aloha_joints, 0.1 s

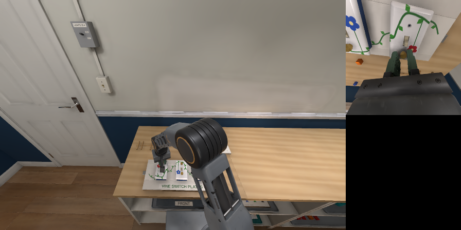R joints -33 29 111 0 39 -166, 416 235 82, 0 0 -100, -33 95 0, 20. Torso joints 488. Base. Camera 27 167 731, 80 0 -60, 1 -100 0
[-0.583, 0.513, 1.943, 0.000, 0.686, -2.890, 0.21, 0.488, 0.000, 0.000, 0.000]

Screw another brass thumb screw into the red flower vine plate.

[-0.584, 0.535, 1.946, 0.000, 0.661, -2.916, 0.21, 0.488, 0.000, 0.000, 0.000]
